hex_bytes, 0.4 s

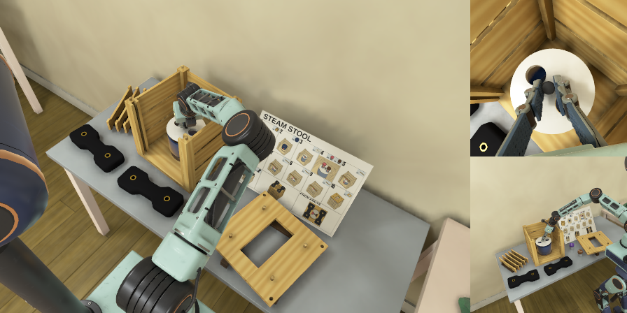R -130 939 916, -14 87 47, 96 0 29, 19. Base. Camera 1116, 5 78 63, 100 -6 0

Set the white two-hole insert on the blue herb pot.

7938068C4800800800FF9800800800
